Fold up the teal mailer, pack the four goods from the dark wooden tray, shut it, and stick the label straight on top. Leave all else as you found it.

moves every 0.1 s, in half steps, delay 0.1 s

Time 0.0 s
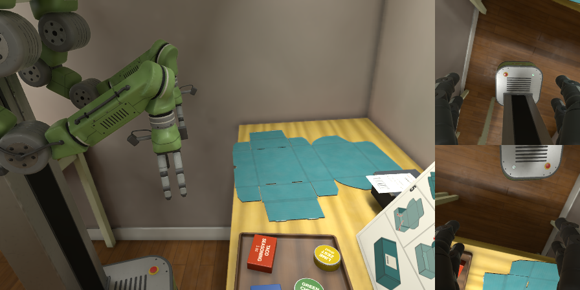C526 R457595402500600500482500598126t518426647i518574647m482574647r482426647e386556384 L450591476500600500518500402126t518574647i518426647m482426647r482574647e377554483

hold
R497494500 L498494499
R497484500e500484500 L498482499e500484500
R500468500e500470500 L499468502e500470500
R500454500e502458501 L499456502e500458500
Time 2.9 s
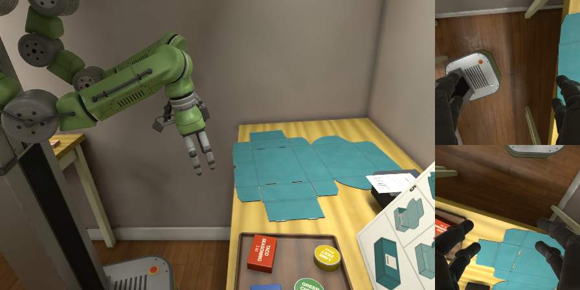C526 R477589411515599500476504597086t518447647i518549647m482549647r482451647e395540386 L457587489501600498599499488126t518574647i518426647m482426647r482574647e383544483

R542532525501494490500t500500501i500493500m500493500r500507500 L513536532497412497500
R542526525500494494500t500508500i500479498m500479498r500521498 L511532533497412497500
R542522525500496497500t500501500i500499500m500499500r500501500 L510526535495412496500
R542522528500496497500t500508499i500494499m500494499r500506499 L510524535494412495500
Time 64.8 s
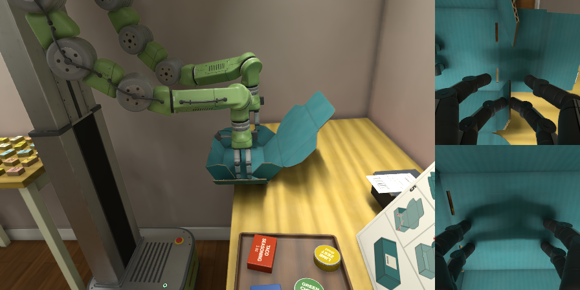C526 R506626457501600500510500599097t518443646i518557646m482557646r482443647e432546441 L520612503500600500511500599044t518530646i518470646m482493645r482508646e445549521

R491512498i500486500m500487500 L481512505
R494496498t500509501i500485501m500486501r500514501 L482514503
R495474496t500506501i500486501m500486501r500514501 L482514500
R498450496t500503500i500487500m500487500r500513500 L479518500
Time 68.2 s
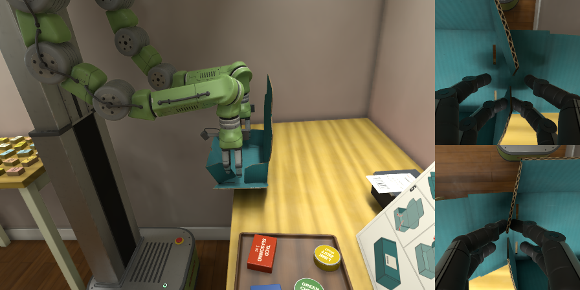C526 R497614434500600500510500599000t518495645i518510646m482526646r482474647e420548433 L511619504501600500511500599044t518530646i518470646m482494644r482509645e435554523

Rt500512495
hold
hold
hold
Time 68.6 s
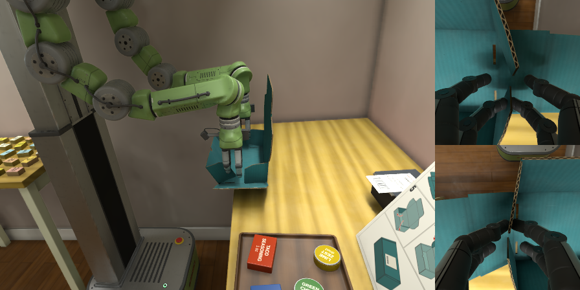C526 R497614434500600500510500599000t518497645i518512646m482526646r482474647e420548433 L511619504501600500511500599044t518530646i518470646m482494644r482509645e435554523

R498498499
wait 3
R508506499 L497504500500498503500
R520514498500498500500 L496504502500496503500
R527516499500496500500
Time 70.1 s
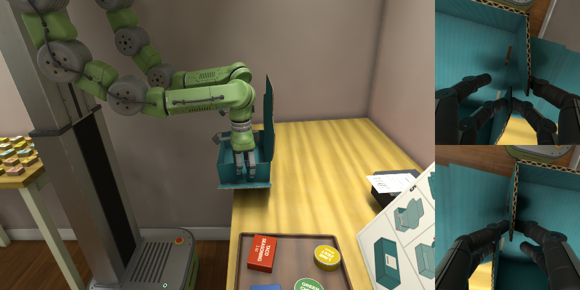C526 R505619439500600500485500599000t518497645i518511646m482526646r482474647e429546435 L510619500501600500481501598044t518530646i518470646m482494644r482509645e435554522

R499502520500478500500 L495510488499472502500m500510497
R500502513500488500500 L494516492499484502500m500511495
R499502504501500498500 L491518498m500513494
R500506497501522498500
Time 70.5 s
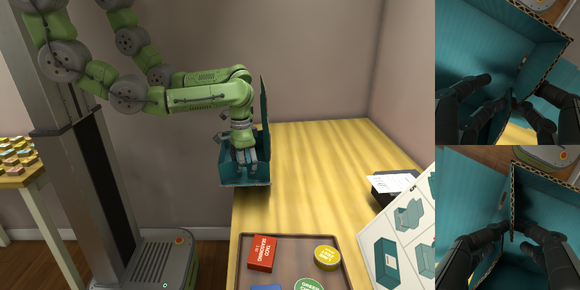C526 R505619444500600500469500595000t518497645i518511646m482526646r482473647e429546436 L509620497501600500461500592044t518530646i518470646m482494645r482509645e435554520

R500510494500542500500
R500512494500550500500
R498514493500548500500
R497510497500532500500t501500499
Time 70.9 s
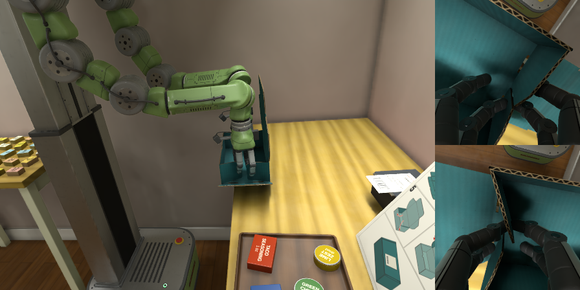C526 R505620443500600500493500600000t518497645i518511646m482526646r482474647e429546436 L509621497502600500461500592044t518530646i518470646m482494644r482509645e435554520

Rt502500498
R496508502
Rt503503498
Rt503506498m500499500r500502500
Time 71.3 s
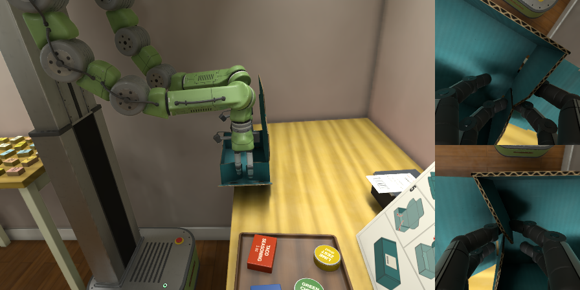C526 R506621443500600500506500600000t518494644i518509645m482526646r482474647e430547436 L509621497502600500461500592044t518530646i518470646m482494644r482509645e435554520

Rm500492500r500509500
Rm500491499r500510499
Rm500491499r500510499
Rm500490499r500510498
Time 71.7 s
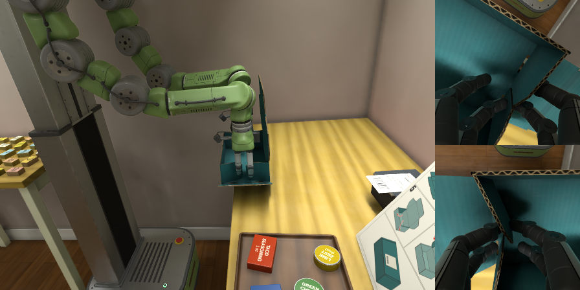C526 R506621442500600500506500600000t519494644i518509645m482520646r482480647e430547436 L509621497502600500461500592044t518530646i518470646m482494644r482509645e435554520

Rm500491499r500510498
Rm500490499r500511498
Rm500490498r500511497
hold
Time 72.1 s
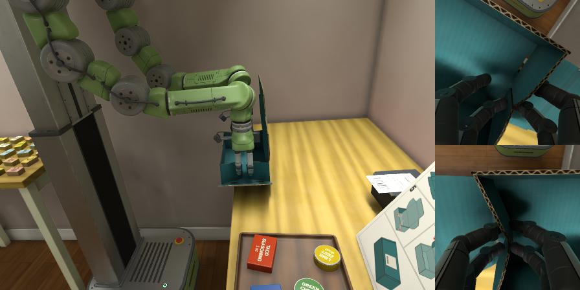C526 R506621442500600500506500600000t519494644i518509645m482510645r482490645e430547436 L509621497502600500461500592044t518530646i518470646m482494644r482509645e435554520

Rm500492497r500509497
Rm500488494r500512495
Rm500487494r500513494
hold
Rm500487494
R494510500
R494512500500500503500
R493516502500500506500
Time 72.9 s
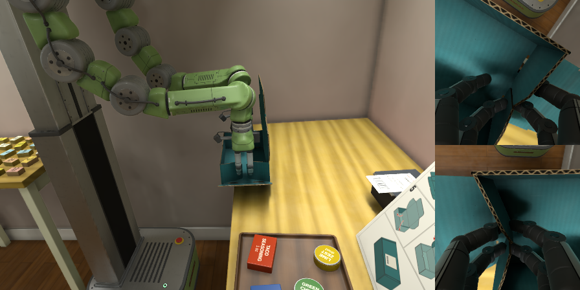C526 R506621442500600500506500600000t519494644i518509645m482507645r482492645e430547436 L509621497502600500461500592044t518530646i518470646m482494644r482509645e435554520

R493520502501502508500
R492522501
hold
R490520499500500503500
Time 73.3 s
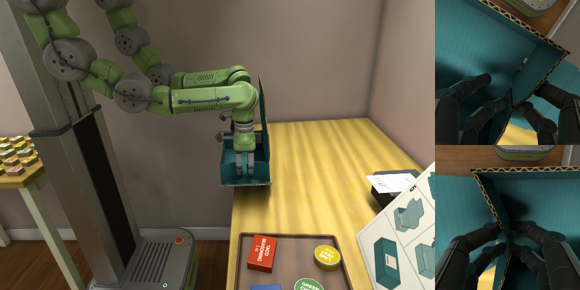C526 R506621443496600500507500600000t520494644i518509645m482506644r482492645e433545436 L509621497502600500461500592044t518530646i518470646m482494644r482509645e435554520

hold
hold
R492520501 Lm500493500r500506499
Lm500494499
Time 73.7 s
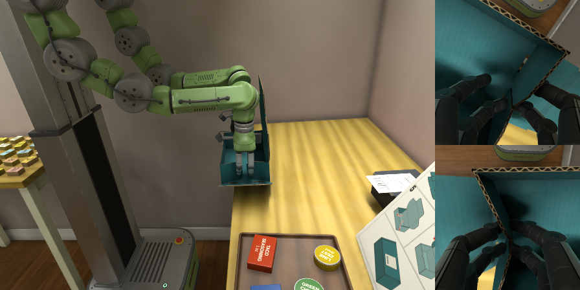C526 R506621442496600500506500600000t520494644i518509645m482506644r482492645e433545436 L509621497502600500461500592044t518530646i518470646m482494644r482509645e435554520

Lm500494499r500506499
Lm500493499r500506499
Rm500494497r500510497 Lm500489502r500510501
Rm500491496r500511496 Lm500487503r500510502
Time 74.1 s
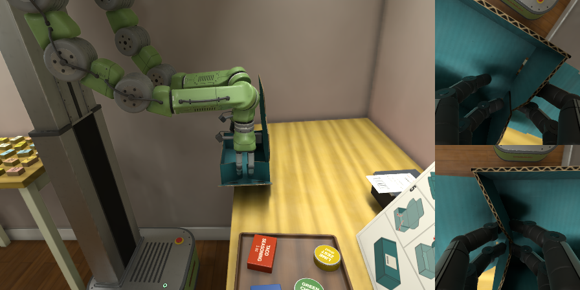C526 R506621443496600500506500600000t520494644i518509645m482506644r482492645e433545436 L508622497500600500461500592044t518530646i518470646m482486643r482516644e435554520

Rm500488494 Lm500491503
Rr500512495 Lm500495502r500503502
Lr500501501
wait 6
L502470504500524500500t500504500i500496500m500490500r500510500
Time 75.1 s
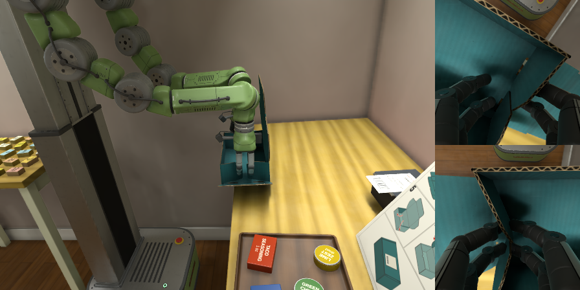C526 R506621443495600500506500600000t520494644i518509645m482507644r482492645e433545436 L508622497500600500461500592044t518530646i518470646m482475646r482525646e435554520

L508440509500542497500t500508500i500492500m500487500r500514500
L511424512500520494500r500512500
L510420513498486493500
L510432519496470489500
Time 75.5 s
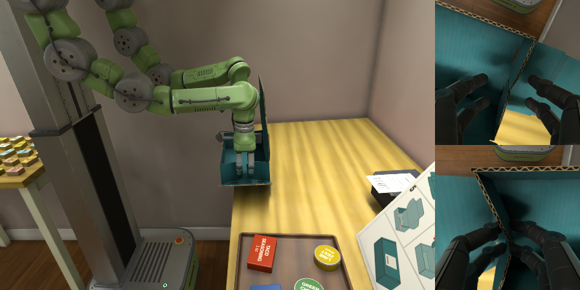C526 R506621443495600500506500600000t520494644i518509645m482507644r482492645e433545436 L510611499503600499477501597056t518536646i518464646m482465646r482535646e435554521

L509452526496470486500
L509470533497474485500
L510478537496476483500
L512480539494478482500
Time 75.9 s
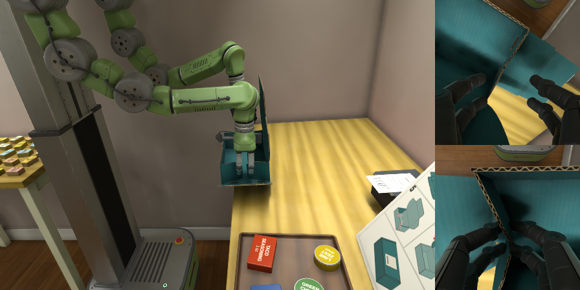C526 R506621443495600500506500600000t520494644i518509645m482507644r482492645e433545436 L512600504513599498457507590059t518538646i518462646m482463646r482537646e431554524

L512482539494480482500
L513484534496480483500
L518486528496480483500
L530492514496484483500
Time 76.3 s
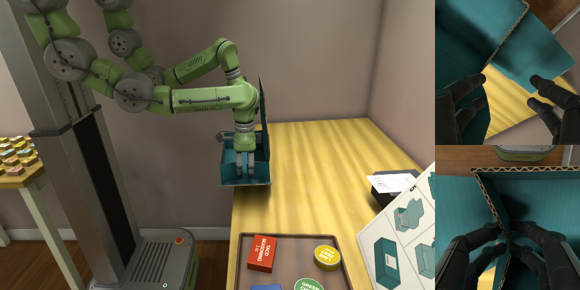C526 R506621443495600500506500600000t520494644i518509645m482507644r482492645e433545436 L515595512526596497445518582059t518538646i518462646m482463646r482537646e426556527

L536500504493482484500
L509510508486460491500
L473520517479438500500m500499500
L454530524476430506500
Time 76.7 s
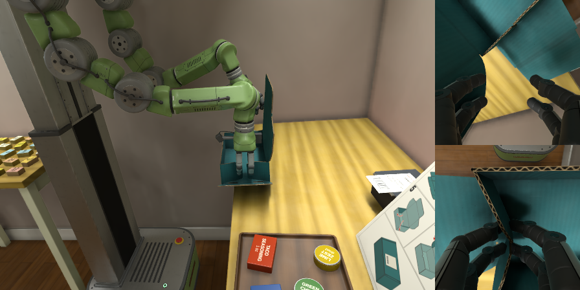C526 R506621443495600500506500600000t520494644i518509645m482507644r482492644e433545436 L520595515536593497433528568059t518538646i518462646m482463646r482538646e424557527

L449536530476430506500
L445548540482434506500
L442560548488438505500
L439564551492442504500
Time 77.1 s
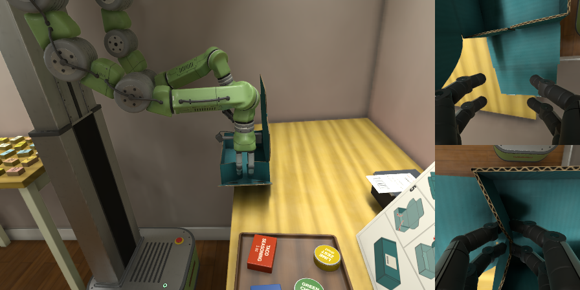C526 R506621443495600500506500600000t520494644i518509645m482507644r482492644e433545436 L509603522533594500408533521059t518538646i518462646m482462646r482538646e414560529

L440562549492446504500
L463538532495466503500
L488512511499488502500
L500502500
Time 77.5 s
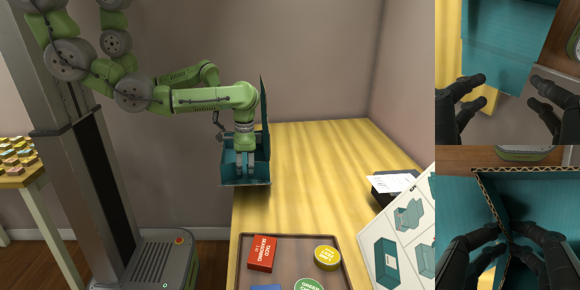C526 R506621443496600500506500600000t520494644i518509645m482507644r482492645e433545436 L498615531530595505406530484059t518538646i518462646m482462646r482538646e403561530

hold
L499504504501500498500
L493518536501496496500
L488534563504494493500
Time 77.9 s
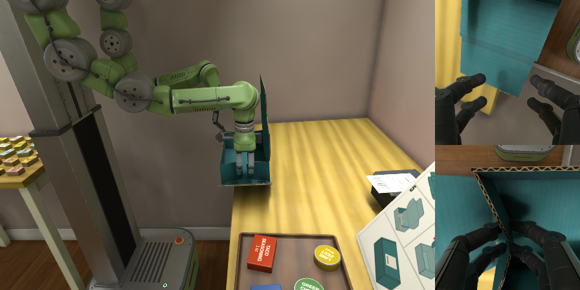C526 R506621443495600500506500600000t520494644i518509645m482507644r482492644e433545436 L498615532530595506406531483059t518538646i518462646m482462646r482538646e402561530

L492548553503498490500
L498552527503504490500
L512542507502506488500
L525526498502506488500
